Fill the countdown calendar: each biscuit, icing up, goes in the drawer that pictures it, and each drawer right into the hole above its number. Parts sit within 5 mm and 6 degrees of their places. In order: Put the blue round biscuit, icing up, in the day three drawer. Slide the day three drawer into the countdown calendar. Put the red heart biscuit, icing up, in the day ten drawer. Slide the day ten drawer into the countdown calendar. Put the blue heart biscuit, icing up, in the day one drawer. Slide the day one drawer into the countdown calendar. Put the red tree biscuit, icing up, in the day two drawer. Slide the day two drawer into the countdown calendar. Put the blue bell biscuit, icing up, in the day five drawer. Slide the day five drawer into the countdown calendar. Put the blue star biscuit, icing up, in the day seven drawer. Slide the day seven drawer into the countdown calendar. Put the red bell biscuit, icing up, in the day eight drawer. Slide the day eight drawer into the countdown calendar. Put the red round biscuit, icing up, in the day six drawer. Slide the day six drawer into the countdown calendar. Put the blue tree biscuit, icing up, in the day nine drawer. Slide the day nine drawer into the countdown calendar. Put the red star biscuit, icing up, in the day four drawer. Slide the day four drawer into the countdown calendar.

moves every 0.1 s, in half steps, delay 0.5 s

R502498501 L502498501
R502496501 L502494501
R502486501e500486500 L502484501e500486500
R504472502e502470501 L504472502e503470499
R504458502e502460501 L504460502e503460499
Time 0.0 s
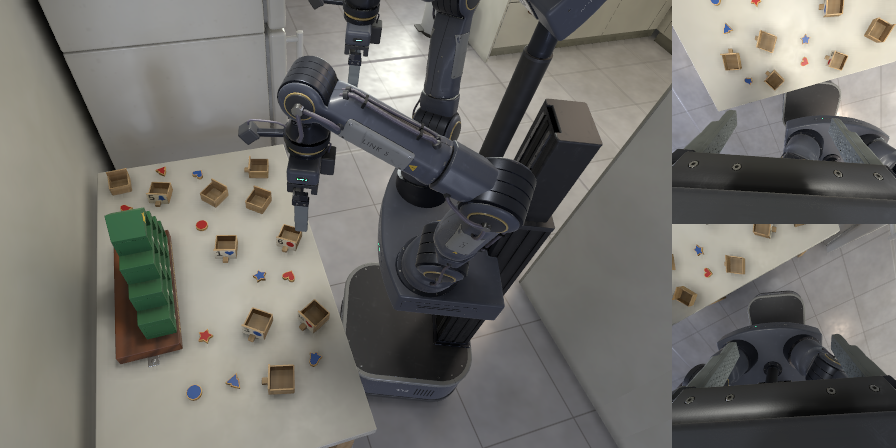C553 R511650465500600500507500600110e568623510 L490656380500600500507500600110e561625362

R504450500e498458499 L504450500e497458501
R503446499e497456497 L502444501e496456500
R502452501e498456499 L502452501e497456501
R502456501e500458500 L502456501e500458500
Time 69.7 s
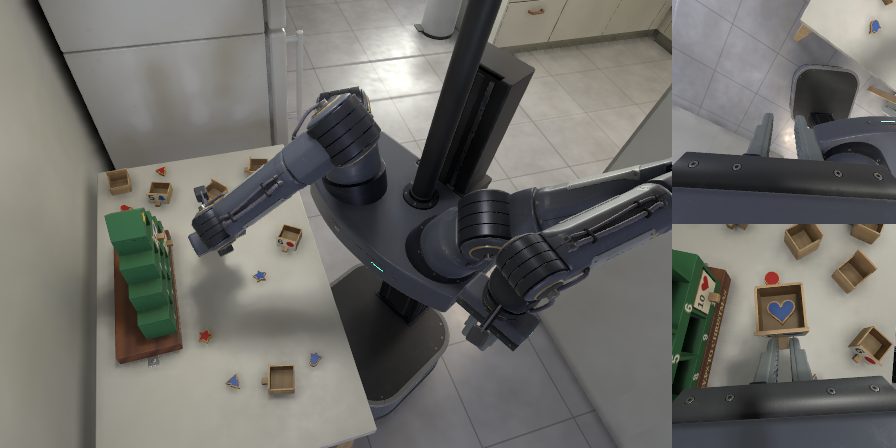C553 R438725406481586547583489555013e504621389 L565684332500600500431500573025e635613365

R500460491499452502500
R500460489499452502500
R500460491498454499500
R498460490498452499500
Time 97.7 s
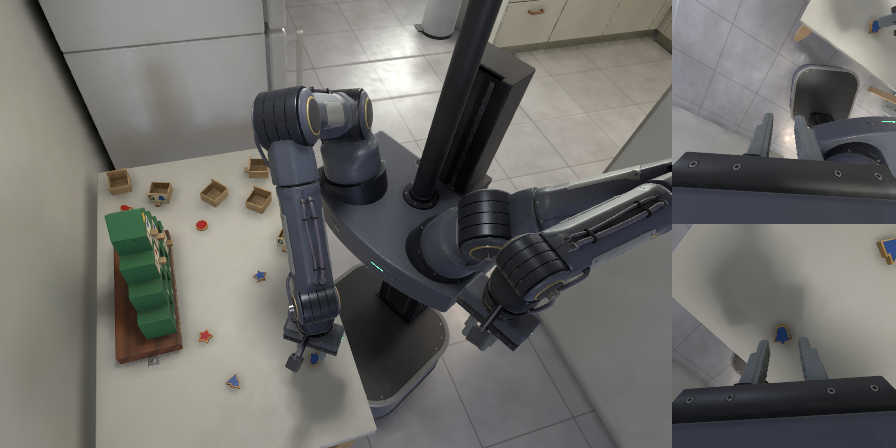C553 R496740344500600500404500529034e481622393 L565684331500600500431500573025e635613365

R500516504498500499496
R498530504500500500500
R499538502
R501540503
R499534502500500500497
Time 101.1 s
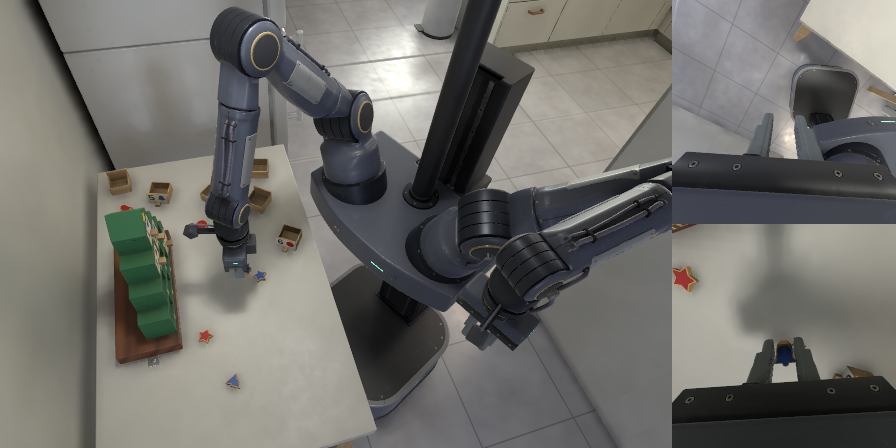C553 R449738395500600500493500600023e463607423 L565684332500600500431500573025e635613365

R413498595502564501500e471516546
R414498592502562501500e472518540
R413500595500564500500e471524536
R414500593499562502500e469528530
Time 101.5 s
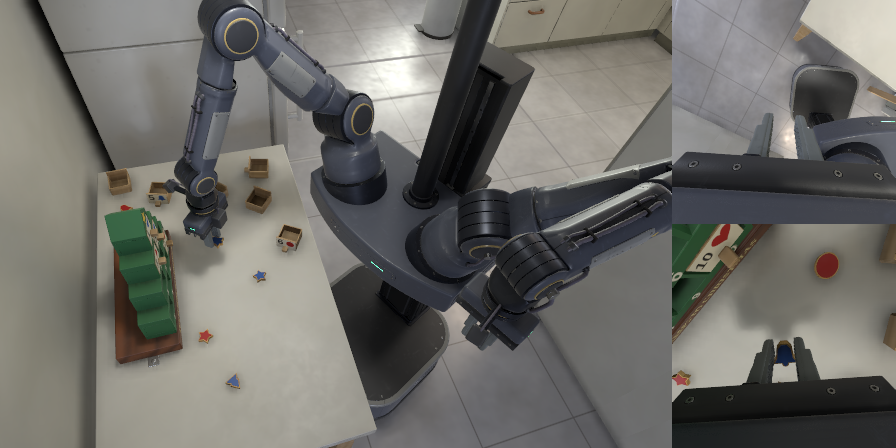C553 R430738416500600500541500591023e454608437 L565684332500600500431500573025e635613365

R414502593499562502500e468534528
R424504585500558500500e466538522
R437510569500548500500e471538518
R454514550502534501500e475534513
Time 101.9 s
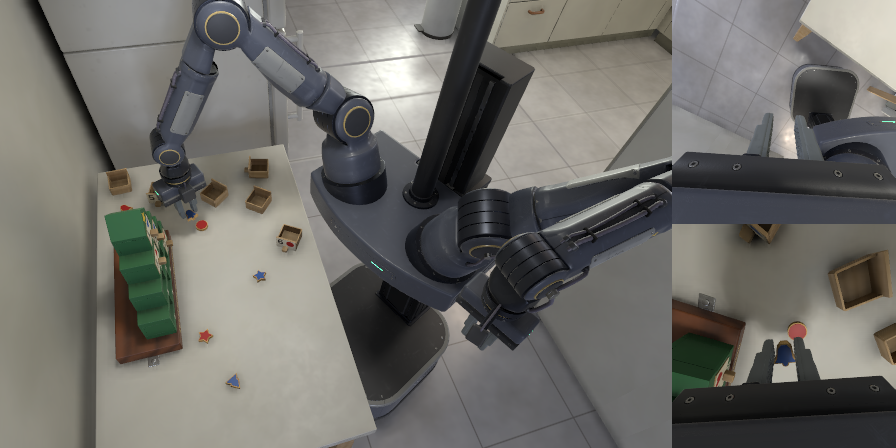C553 R411738436500600500579500562023e448611448 L565684332500600500431500573025e635613365

R474516530502518501500e482526507
R490514513499508502500
hold
hold
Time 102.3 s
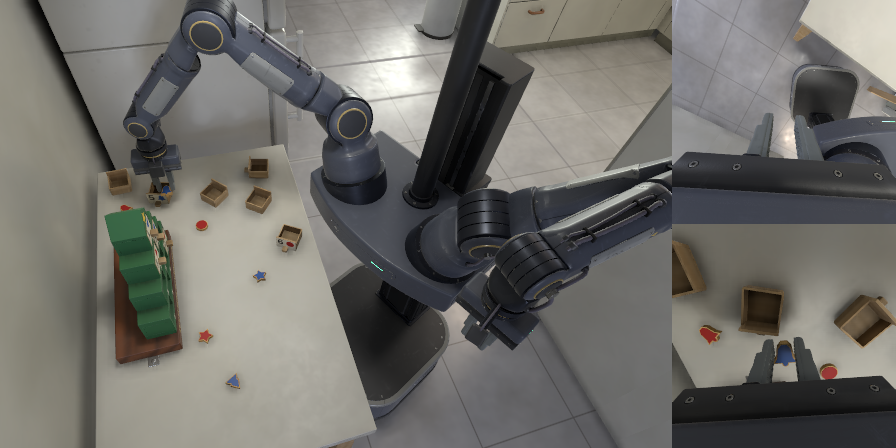C553 R392739456501600499598500520023e441619454 L565684332500600500431500573025e635613365

hold
hold
hold
hold
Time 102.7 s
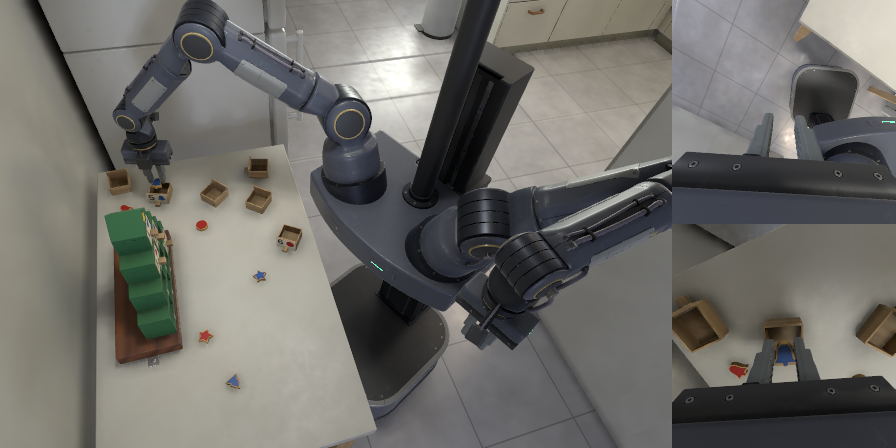C553 R386742463500600500600500503023e437624456 L565684332500600500431500573025e635613364

hold
R503498499
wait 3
R502506501
R502514501500502500500
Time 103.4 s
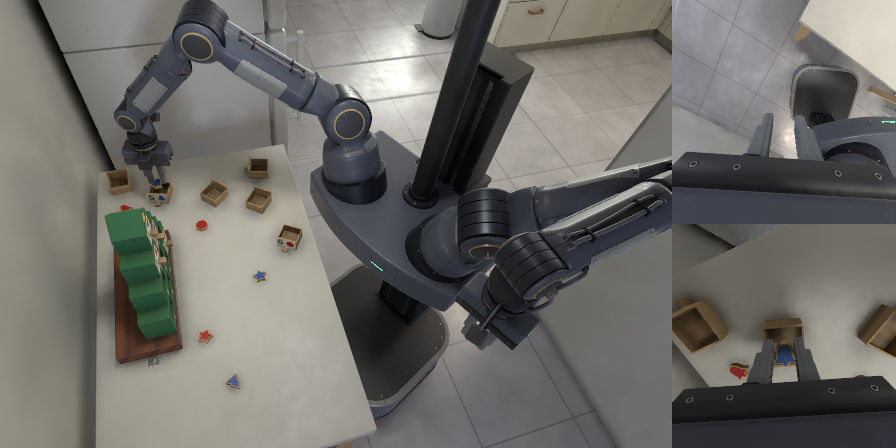C553 R386742463500600499600500503023e437624456 L565684332500600500431500573025e635613364

R502526501
R500534500502502501500
R502536501
R502530501
R502520501
